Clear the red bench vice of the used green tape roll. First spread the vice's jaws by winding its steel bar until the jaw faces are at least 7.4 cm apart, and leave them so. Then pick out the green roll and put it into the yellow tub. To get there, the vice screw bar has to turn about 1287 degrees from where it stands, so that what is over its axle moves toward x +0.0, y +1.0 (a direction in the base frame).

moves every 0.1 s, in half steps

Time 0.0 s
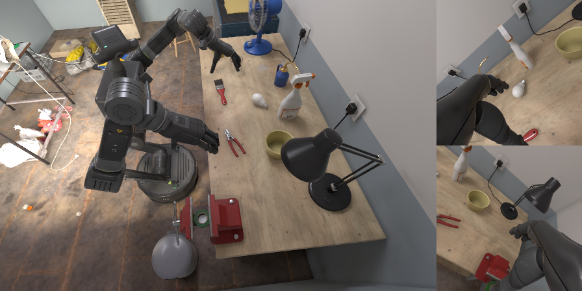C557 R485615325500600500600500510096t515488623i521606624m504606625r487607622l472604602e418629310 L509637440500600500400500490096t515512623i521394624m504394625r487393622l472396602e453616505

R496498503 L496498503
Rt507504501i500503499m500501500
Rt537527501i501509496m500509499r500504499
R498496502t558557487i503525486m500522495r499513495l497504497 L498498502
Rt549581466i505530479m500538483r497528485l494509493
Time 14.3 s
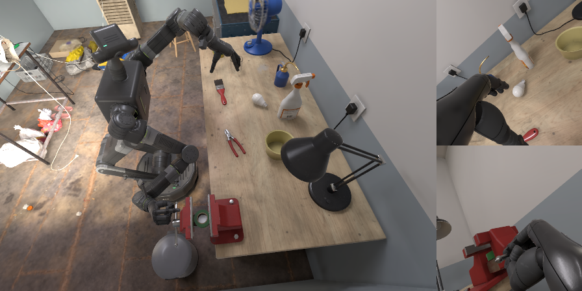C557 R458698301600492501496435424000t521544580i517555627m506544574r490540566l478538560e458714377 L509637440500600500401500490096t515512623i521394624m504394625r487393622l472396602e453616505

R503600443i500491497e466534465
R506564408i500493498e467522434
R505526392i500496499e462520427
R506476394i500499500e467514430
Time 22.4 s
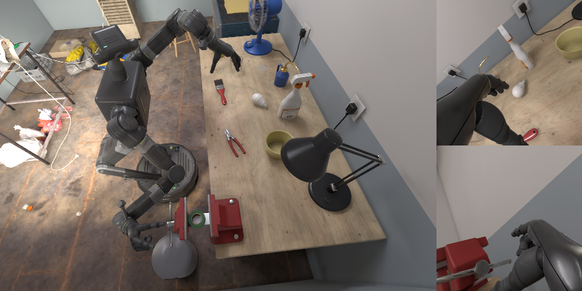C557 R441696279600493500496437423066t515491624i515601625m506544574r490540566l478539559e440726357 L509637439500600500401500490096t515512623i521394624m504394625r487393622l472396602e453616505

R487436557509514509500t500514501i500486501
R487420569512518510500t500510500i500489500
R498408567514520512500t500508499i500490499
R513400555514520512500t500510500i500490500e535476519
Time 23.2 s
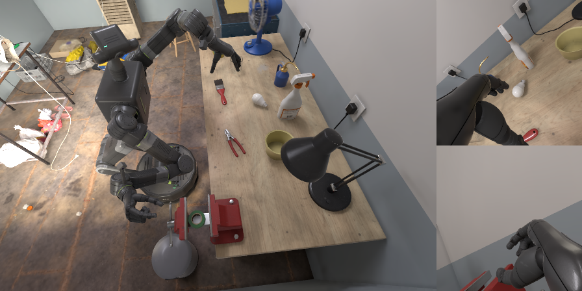C557 R450663292598509481489445417022t515520625i515571625m506544574r490540566l478539559e452718362 L509637440500600500401500490096t515512623i521394624m504394625r487393622l472396602e453616505

R577444476500502510500t501506498i501490498m500500499r500500499
R575460490499506518500t500501500i500497500m500500501r501500500
R559476503501510530500t500503499i500497499m500500501r501500500e512486498
R536488511505514542500t501513497i501490497m500500498r500500498l501500498
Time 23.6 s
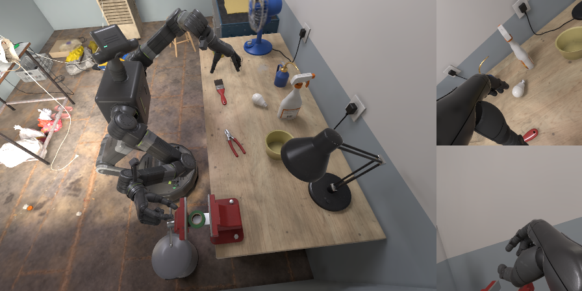C557 R465655289595522478494444417015t515525624i516566625m506543574r491540566l479539559e456714360 L509637440500600500401500490096t515512623i521394624m504394625r487393622l472396602e453616505

R520494513505518548500t500501500i499500500m500500499r499500500l500500501
R517500516505518548500i499505501m500500501l500500501
R519504519505518548500i499508502
R520506521507518547500m500500501
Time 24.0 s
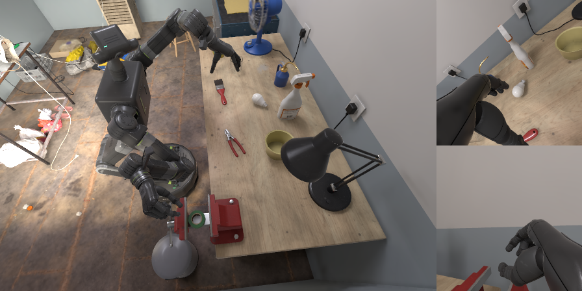C557 R469656291579553468502447415013t515527624i515566625m506543575r490540566l478539560e454713354 L509637440500600500401500490096t515512623i521394624m504394625r487393622l472396602e453616505

R520506525507518547500
R518510527505518548500
R518512527505518548500e511480490
R518514527506518550500e530474513
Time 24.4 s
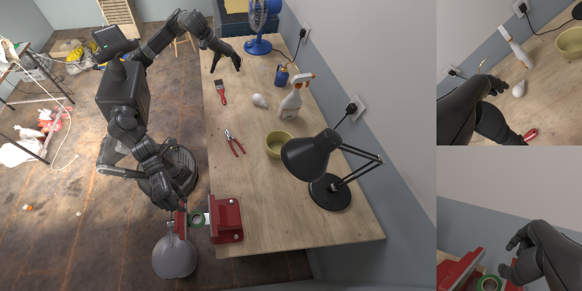C557 R472660296551577462507452412014t515526624i515567625m506543575r490540566l478539560e453710348 L509637440500600500401500490096t515512623i521394624m504394625r487393622l472396602e453616505

R521514529507516547500e537472529
R520516527507516547500e534478535
R520516527505518548500e533480543
R520516525505518548500e530484550
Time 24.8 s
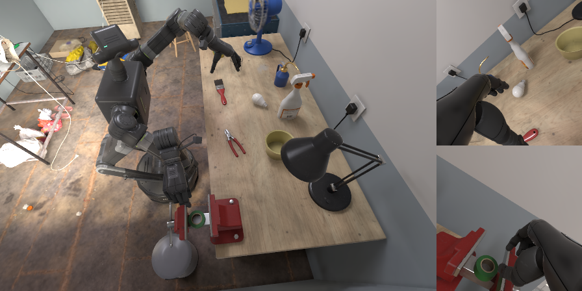C557 R476664301517591462512460409014t515526624i515567625m506543575r490540566l478539560e461705356 L509637440500600500401500490096t515512623i521394624m504394625r487393622l472396602e453616505

R520518521505518548500e526486551
R516522514505516548500e522490551
R514538500505508546500e512504549
R512550486505500542500e497516535
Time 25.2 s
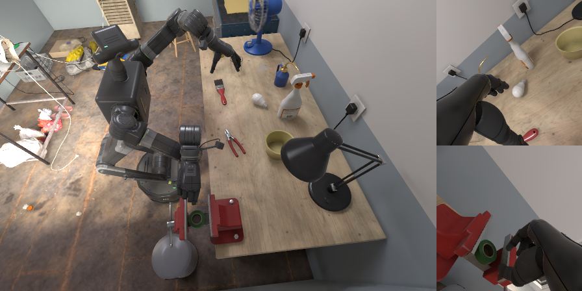C557 R478670304481592466515468406014t515526624i515567625m506543575r490540566l478539560e465704366 L509637440500600500401500490096t515512623i521394624m504394625r487393622l472396602e453616505

R508552472505498532500e489522520
R503544467503498518500e489520506
R502532471e490514504
R501520480e495510507
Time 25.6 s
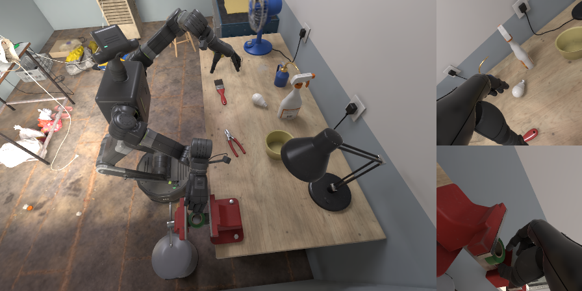C557 R479680298467589468521474406014t515526624i515567625m506543575r490540566l478539560e463707368 L509637439500600500400500490096t515512623i521394624m504394625r487393622l472396602e453616505

R498508490498500500500e499502506
hold
hold
hold
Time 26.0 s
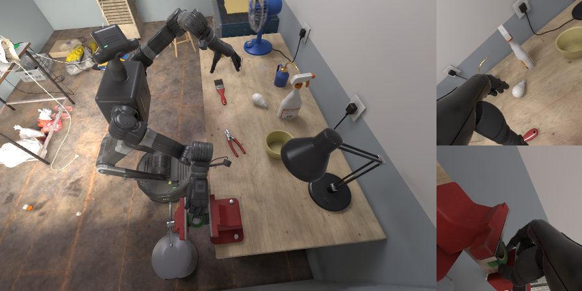C557 R480681296467589467521473406014t515526624i515567625m506543575r490540566l478539560e463708369 L509637440500600500401500490096t515512623i521394624m504394625r487393622l472396602e453616505

R498510500506502499500
R498522498510504500500
R498524500
R498520502
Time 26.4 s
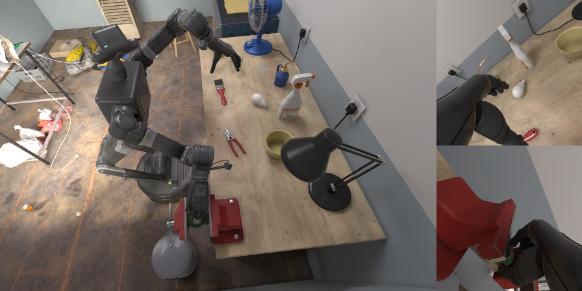C557 R480686296466590472519477404014t515526624i515567625m506543575r490540566l478539560e463708370 L509637440500600500401500490096t515512623i521394624m504394625r487393622l472396602e453616505

R498516502
R498514502
R498508502
hold
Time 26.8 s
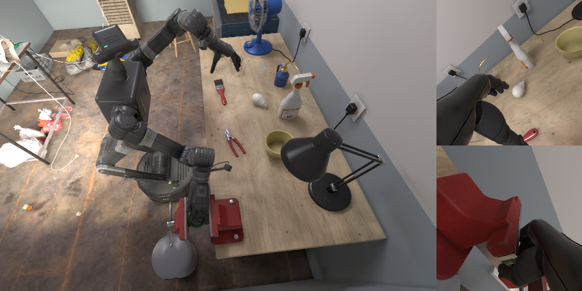C557 R480689296466590472519477404014t515526624i515567625m506543575r490540566l478539560e461710371 L509637440500600500401500490096t515512623i521394624m504394625r487393622l472396602e453616505

hold
Rt500502500i500498500
Rt500504500i500495500
Rt500504500
Rt500504500i500495500
Rt500503500i501495500
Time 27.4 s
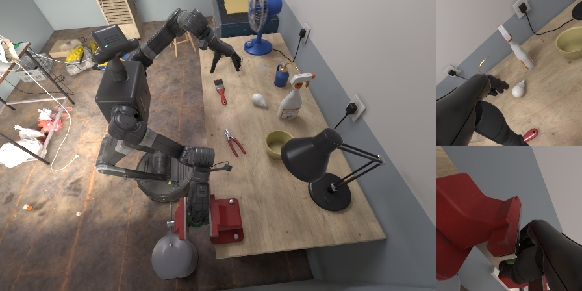C557 R480689296466590472519477404008t515530624i515562625m506543575r490540566l478539560e461710371 L509637440500600500401500490096t515512623i521394624m504394625r487393622l472396602e453616505

Rt500503500i501495500
Rt500504500i501495500
Rt500499500i500499500
Rt501508498i501491497m500500498r500500499l501500499
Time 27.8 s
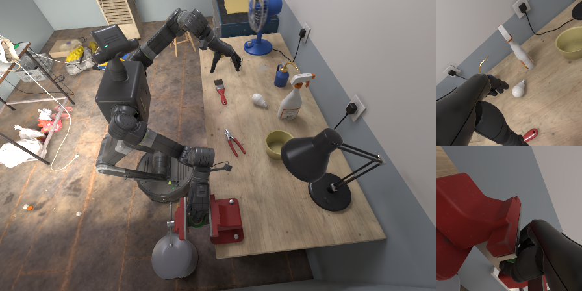C557 R480689296466590472519477404004t515532625i516559626m506543575r490540566l478539560e461710371 L509637440500600500401500490096t515512623i521394624m504394625r487393622l472396602e453616505

Rt501516494i502484493m500500497r500500497l501500497
R498496502t502523492i503479491m500500497
R501484504t502518493i503484493m500500497r500500497l501500497
R505466507t502510497i499492497m500500497r500500497l501500498
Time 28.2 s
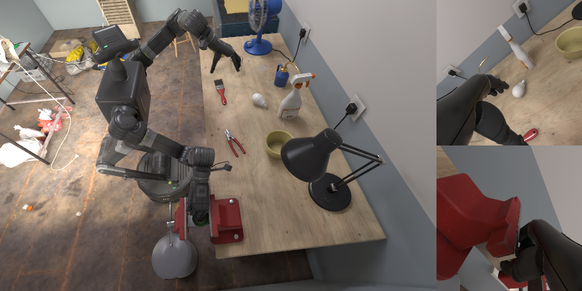C557 R480688296466590472519477404000t513534624i522555625m506544571r490540563l479539557e462710371 L509637440500600500401500490096t515512623i521394624m504394625r487393622l472396602e453616505

R506446511t504509497m500500497l500500498
R504430514t506510497m500500497r500500497l500500498
R506416515m500500497l500500498
R514412522502496500500i501492497m500500497r500501497l500501498
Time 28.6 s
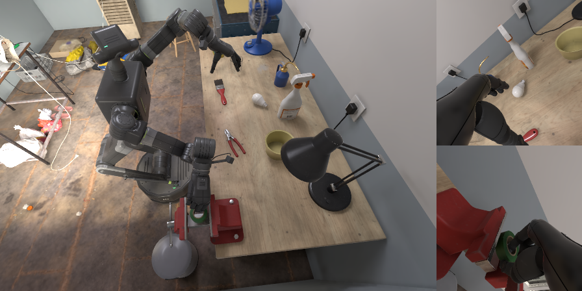C557 R482675299466590472519477404002t516533624i517556625m506544567r490540559l479540554e467700369 L509637440500600500401500490096t515512623i521394624m504394625r487393622l472396602e453616505

R533434541502484502500
R552462561505472503500t502510497m500500497l500501498
R566480575505464505500
R571488578505462505500m500501498r500501499l500501499
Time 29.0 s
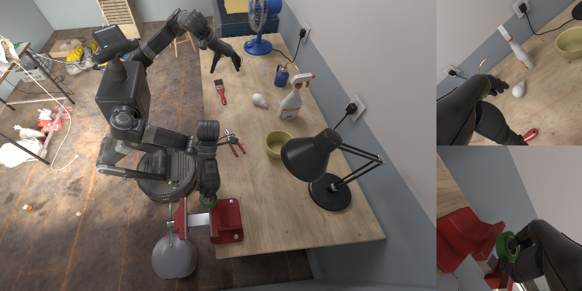C557 R492665309469590469536481409002t516533624i516557625m506544564r490541557l478541552e472692375 L509637440500600500401500490096t515512623i521394624m504394625r487393622l472396602e453616505

R573492580507462505500
R571494578507464505500t501511497i501490497r500501499
R573494578507464503500t501510497i501492497r500501499
R575498575507464503500t501511497i501490497r500502499
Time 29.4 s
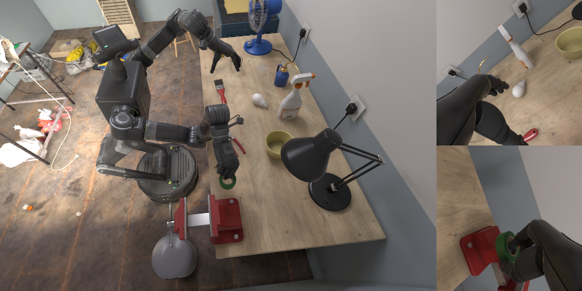C557 R508665325474590465559487421002t516533624i516557625m506545563r490542556l478542551e474688386 L509637440500600500401500490096t515512623i521394624m504394625r487393622l472396602e453616505

R577500575507464503500e504484526
R578502573509464503500t502514495i502488495e504486512
R578506569511464502500t503516495i503485494e505484503
R578508569512464502500t503519493i503483492e506480501
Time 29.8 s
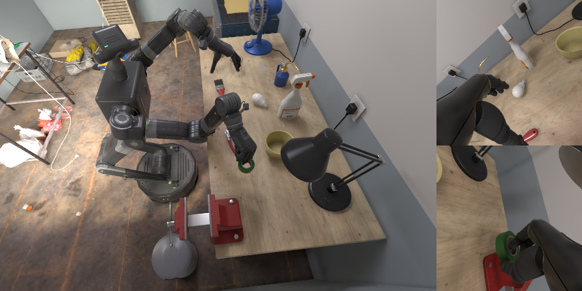C557 R525666340480591465578493438002t515534624i516556625m506545563r490543556l478542551e475685390 L509637440500600500401500490096t515512623i521394624m504394625r487393622l472396602e453616505

R580512568512464502500t503521492i503481491e507478503
R581514566512464502500t503523491i504479490e508476497
R583514564514464502500e508470499
R583516562514466502500e507464505
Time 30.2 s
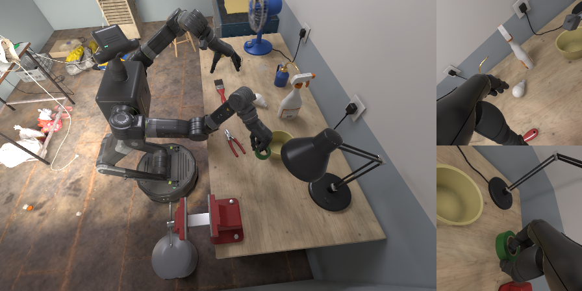C557 R542669354486594469592500460001t515534624i516556625m506545563r490543556l478542551e476680390 L509637440500600500401500490096t515512623i521394624m504394625r487393622l472396602e453616505

R581516564514466500500e507458505
R581514564512464500500e507454491
R576516559510468500500e508450487
R571520552508476501500
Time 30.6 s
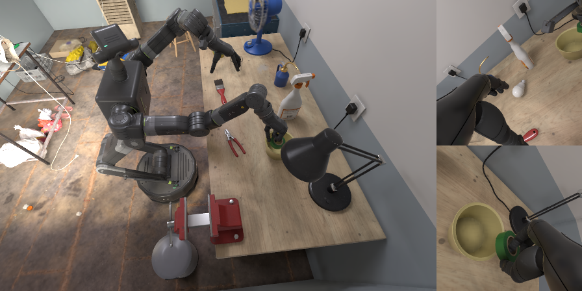C557 R558672366490596473598504481001t515534624i516556625m506545563r490543556l478542551e478670389 L509637440500600500400500490096t515512623i521394624m504394625r487393622l472396602e453616505

R555518542506484499500
R537512531506490497500
R519504515
R505498503502498498500
